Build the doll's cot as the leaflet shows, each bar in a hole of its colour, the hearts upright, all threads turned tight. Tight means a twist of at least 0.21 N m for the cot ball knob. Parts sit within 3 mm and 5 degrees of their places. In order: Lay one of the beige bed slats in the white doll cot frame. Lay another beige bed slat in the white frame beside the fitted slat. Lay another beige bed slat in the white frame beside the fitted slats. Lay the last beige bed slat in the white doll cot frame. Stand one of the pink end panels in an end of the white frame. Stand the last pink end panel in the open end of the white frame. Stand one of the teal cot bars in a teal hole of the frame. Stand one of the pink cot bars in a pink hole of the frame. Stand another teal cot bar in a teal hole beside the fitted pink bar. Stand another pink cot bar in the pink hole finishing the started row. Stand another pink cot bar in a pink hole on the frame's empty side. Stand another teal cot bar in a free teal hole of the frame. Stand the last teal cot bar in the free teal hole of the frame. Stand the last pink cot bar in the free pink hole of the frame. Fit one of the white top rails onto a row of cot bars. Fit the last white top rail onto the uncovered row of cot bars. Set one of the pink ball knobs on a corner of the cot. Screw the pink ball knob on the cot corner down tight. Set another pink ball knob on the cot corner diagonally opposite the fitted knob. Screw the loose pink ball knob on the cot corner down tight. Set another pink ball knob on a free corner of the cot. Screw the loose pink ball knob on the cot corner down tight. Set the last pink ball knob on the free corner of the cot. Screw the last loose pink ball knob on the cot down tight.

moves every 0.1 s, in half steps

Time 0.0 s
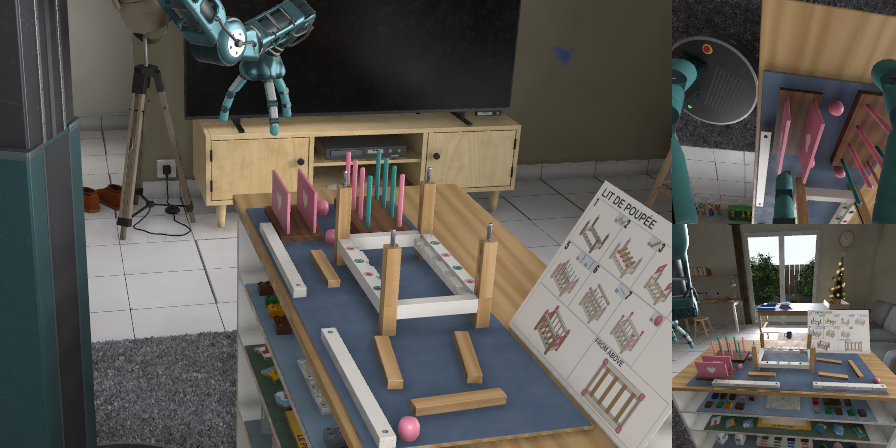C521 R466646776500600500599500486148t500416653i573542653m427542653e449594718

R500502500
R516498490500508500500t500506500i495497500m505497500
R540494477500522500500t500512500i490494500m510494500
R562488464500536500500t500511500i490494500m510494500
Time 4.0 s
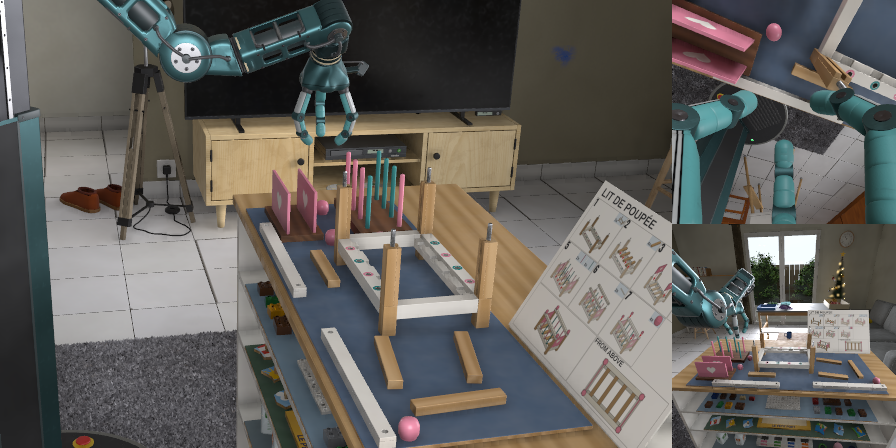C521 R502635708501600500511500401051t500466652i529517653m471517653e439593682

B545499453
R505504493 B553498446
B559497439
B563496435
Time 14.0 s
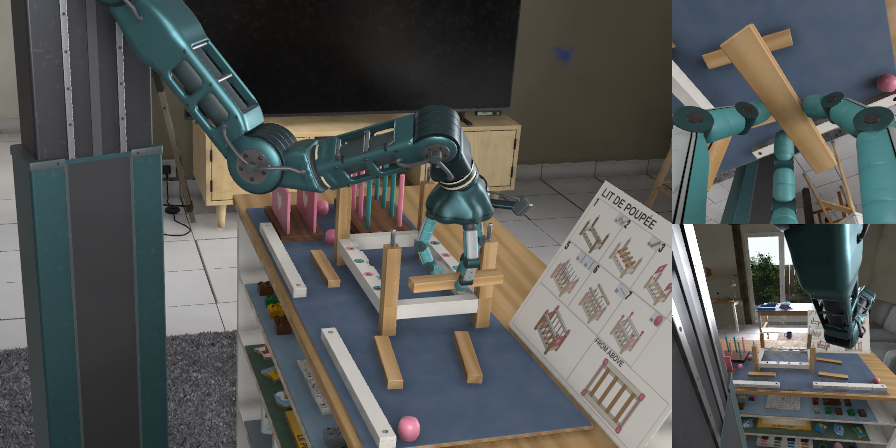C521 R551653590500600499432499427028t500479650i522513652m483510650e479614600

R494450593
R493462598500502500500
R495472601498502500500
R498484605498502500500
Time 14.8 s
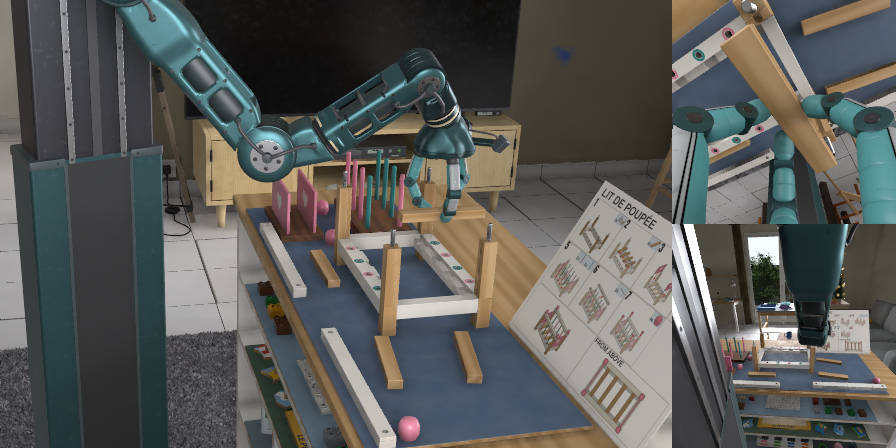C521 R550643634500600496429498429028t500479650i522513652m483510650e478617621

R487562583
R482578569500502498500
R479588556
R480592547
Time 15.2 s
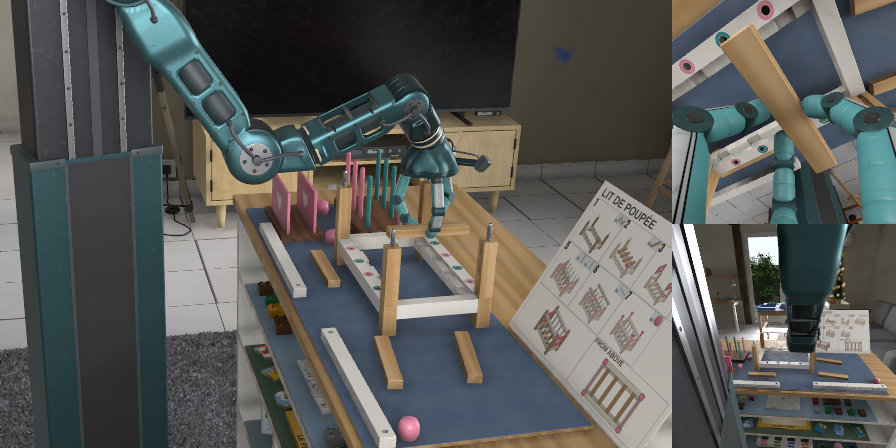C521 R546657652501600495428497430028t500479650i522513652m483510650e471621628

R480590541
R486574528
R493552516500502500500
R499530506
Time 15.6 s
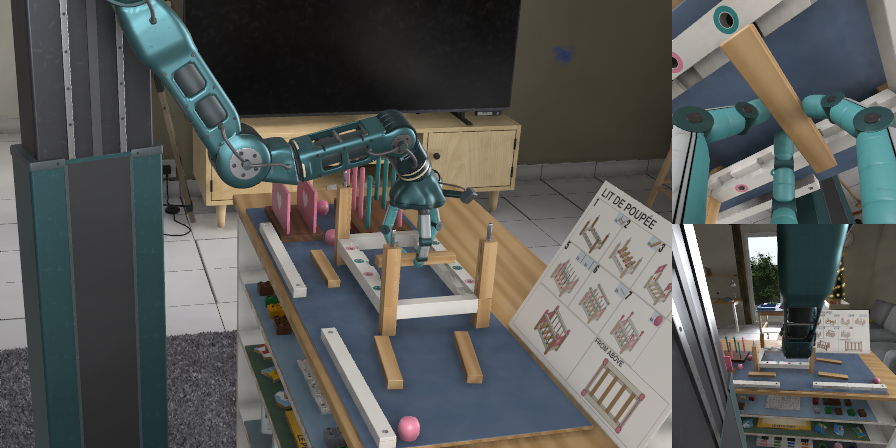C521 R543675659501600494428497431028t500479650i522513652m483510650e467623630

R500512502
R500504500
hold
hold
R500508500
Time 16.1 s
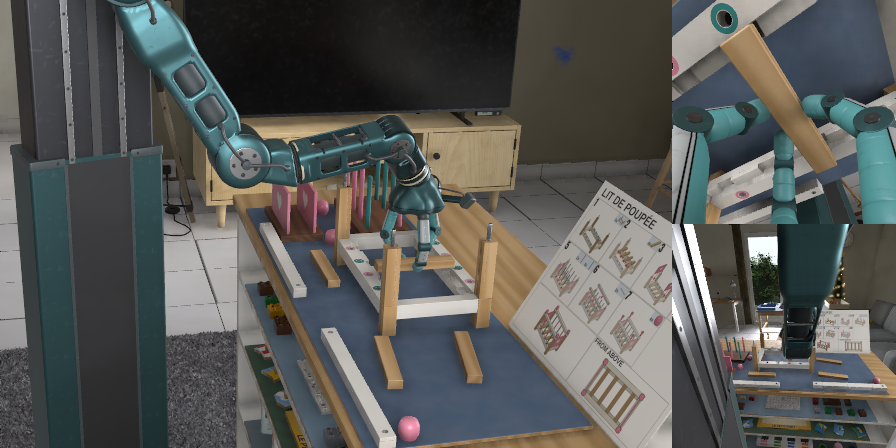C521 R543677660501600495428497431028t500479650i522513652m483510650e467623630

R500514500
R500512500
R500510500500498498500
R500512500
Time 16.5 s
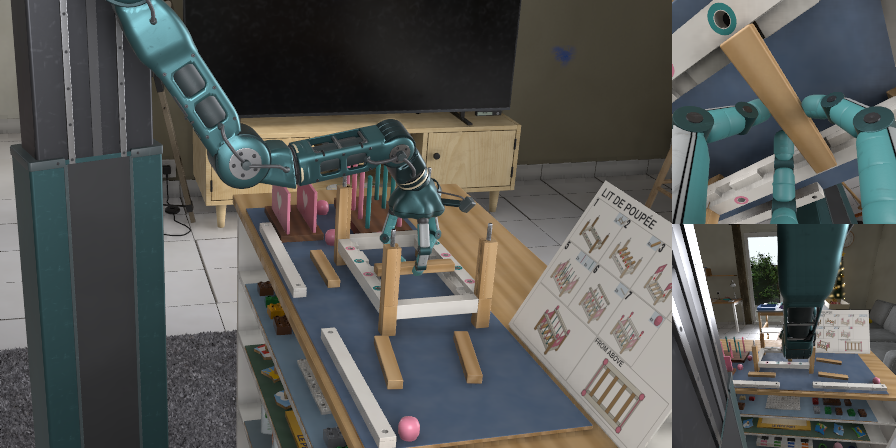C521 R543679660502600494428497431028t500479650i522513652m483510650e467623630

R500514500500500500500
R500516500
R502516500
R500512500
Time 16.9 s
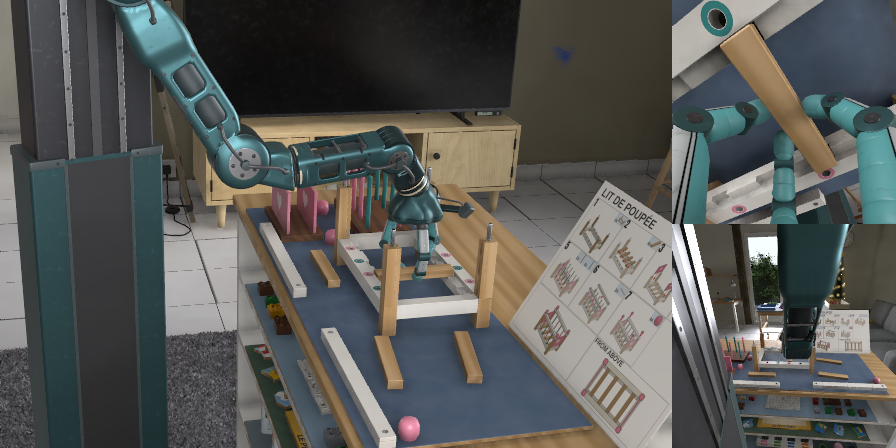C521 R543681660501600494428497431027t500479650i523513652m483510650e467623630

R500508500
R500506500
hold
hold
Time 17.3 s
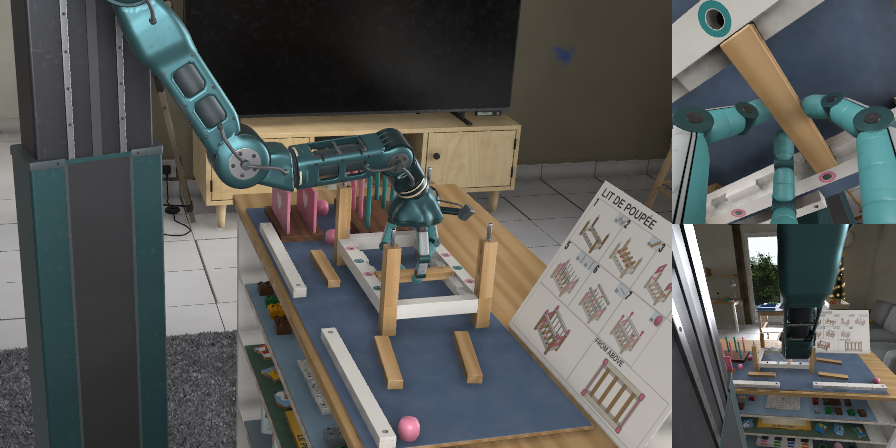C521 R543682660502600494428497431027t500479650i523513652m483510650e467623630

Rt500501500i490494496m504498498
Rt500495501i497498498m497502500
Rt500489502i504502500m490506502
Rt500487502i507504500m488507502
R500504500i507504500m488507502
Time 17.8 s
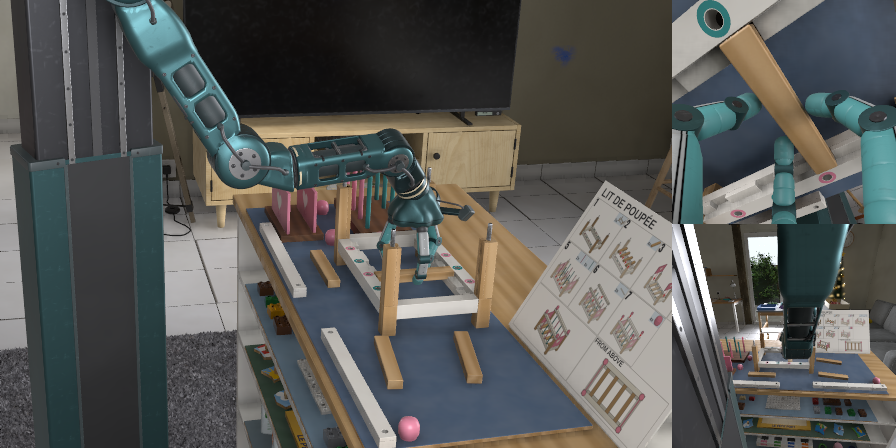C521 R543683660501600494428497431046t500468652i527516652m474515652e467623630

Rm494503501
Rt500499500i502501500
hold
R500490498
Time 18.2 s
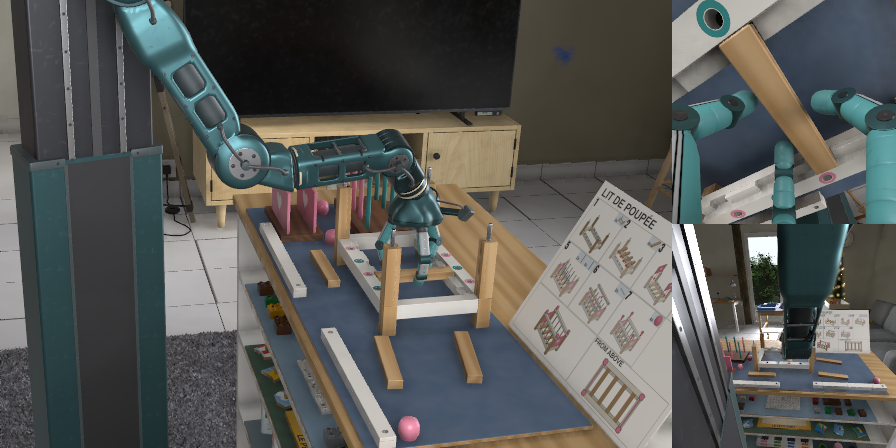C521 R543682660501600494428497431053t500466652i530517652m470517653e467623630

R502470498500502500500
R503450485500508500500
R505434466502516500500
R507426449502522500500
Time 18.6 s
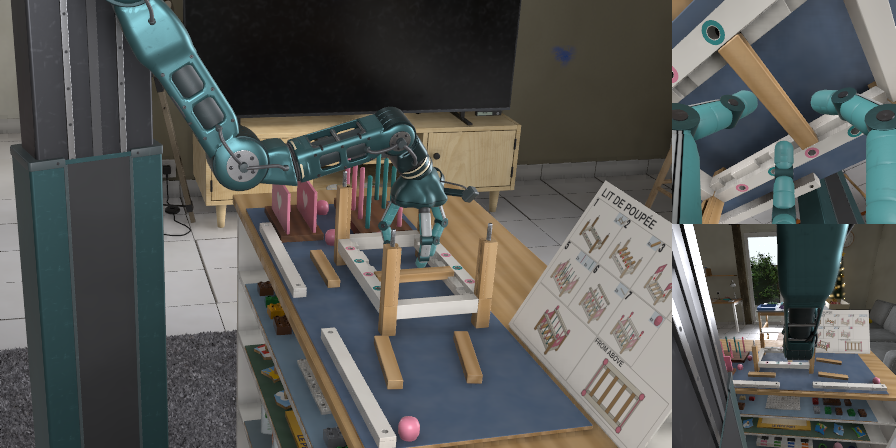C521 R544670655502600495422498437053t500466652i530517652m470517653e466623629

R510426441502526500500
R514440432502530502500
R519460418502534502500
R523484409502534500500
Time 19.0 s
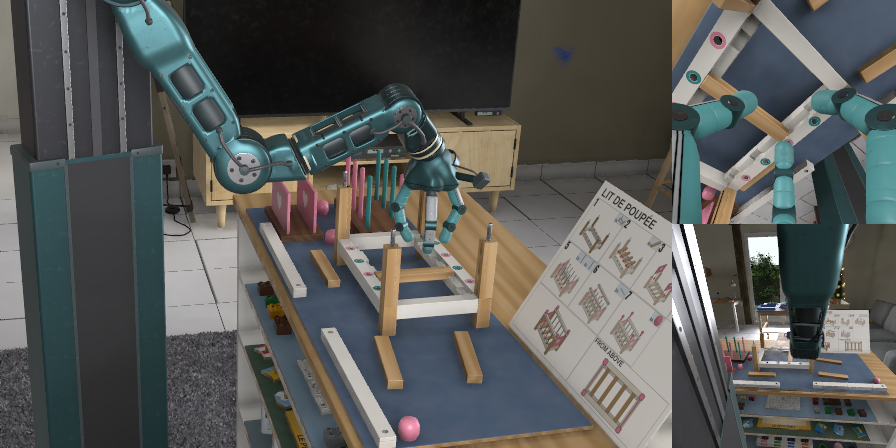C521 R547658638501600497410500457053t500466652i530517652m470517653e468623624

R525508407502532500500
R527526408502532500500
R528538412502530500500
R529550418502528498500
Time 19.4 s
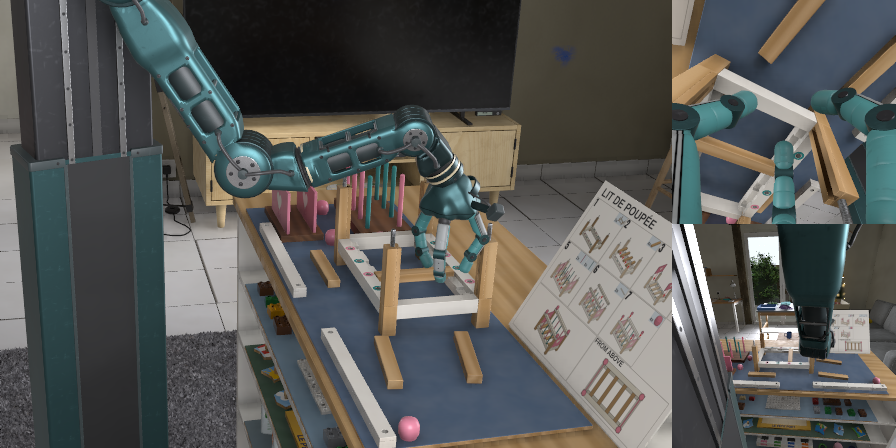C521 R552663621500600499403500476053t500466652i530517652m470517653e470622617

R529560426501524494500
R527568435501520494500
R528572441499518496500
R523566456500514500500
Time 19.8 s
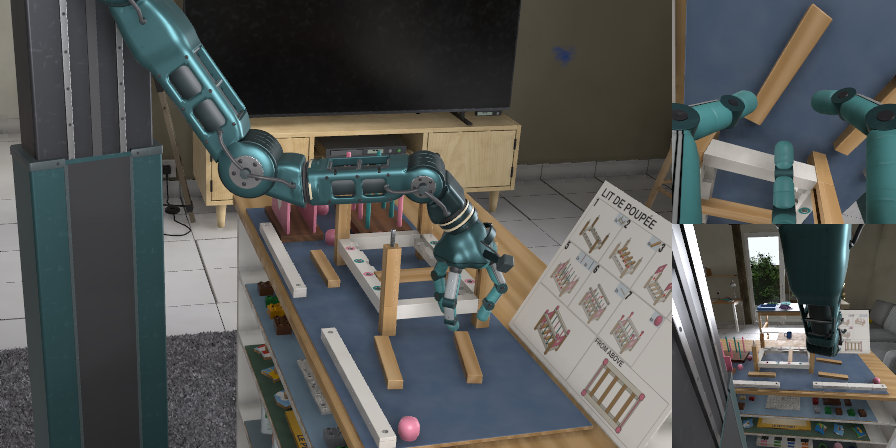C521 R559678605503600500400503494053t500466652i530517652m470517653e473620612

R513552477501508504500
R506536490499504504500
R503518497
R502508500
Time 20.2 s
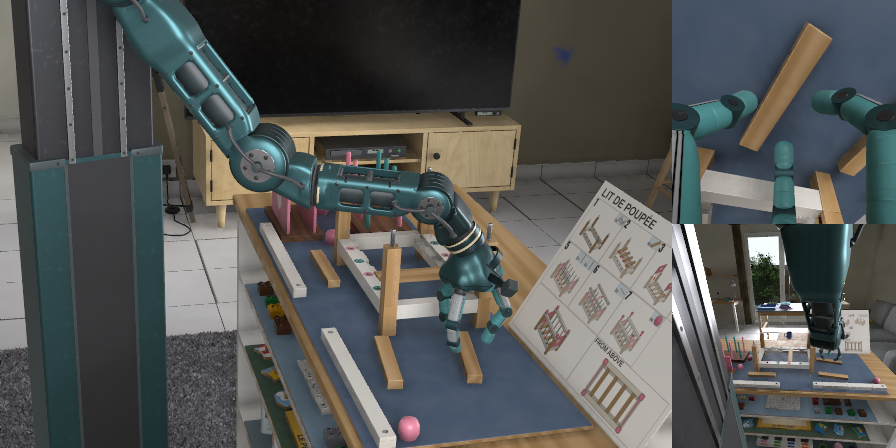C521 R560684603500600500400500497053t500466652i530517652m470517653e478617610

hold
hold
R500520500
R500536500
